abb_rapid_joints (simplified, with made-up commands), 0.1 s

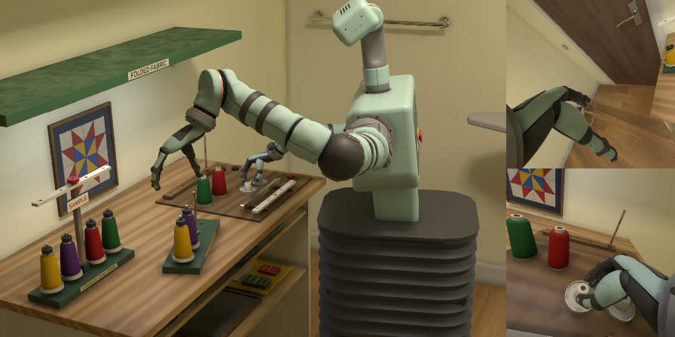R joints 0 55 -6 110 50 -55 84, 468 -378 41, 26 43 -87, 85 -53 0, 24, tips 13 21 105, 18 58 105, 3 58 105. L joints -9 103 42 104 114 -114 97, 409 521 394, 0 0 -100, -71 -71 0, 81, tips 13 10 103, 18 -89 104, 3 -90 105. Torso joints 245. Base. Camera -64 1917 948, 21 -92 -34, -98 -21 -3
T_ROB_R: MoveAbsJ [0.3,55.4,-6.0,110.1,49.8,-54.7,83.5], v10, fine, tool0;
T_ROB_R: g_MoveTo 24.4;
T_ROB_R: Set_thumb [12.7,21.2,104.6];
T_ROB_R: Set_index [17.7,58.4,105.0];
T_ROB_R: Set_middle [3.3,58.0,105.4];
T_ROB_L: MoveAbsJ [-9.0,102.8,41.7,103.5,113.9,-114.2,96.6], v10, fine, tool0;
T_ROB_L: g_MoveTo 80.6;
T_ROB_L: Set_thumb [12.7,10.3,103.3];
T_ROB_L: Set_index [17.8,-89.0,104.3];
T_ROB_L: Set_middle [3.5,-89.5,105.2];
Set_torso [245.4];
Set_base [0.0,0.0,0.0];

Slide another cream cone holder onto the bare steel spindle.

T_ROB_R: MoveAbsJ [1.0,53.7,-7.0,109.1,47.9,-54.3,83.3], v100, fine, tool0;
T_ROB_R: g_MoveTo 16.1;
T_ROB_R: Set_thumb [12.6,26.2,104.6];
T_ROB_R: Set_index [17.7,54.4,105.0];
T_ROB_R: Set_middle [3.3,53.0,105.4];
T_ROB_L: MoveAbsJ [-9.0,102.7,41.8,103.6,114.0,-114.4,96.7], v10, fine, tool0;
Set_base [-0.1,0.0,0.0];
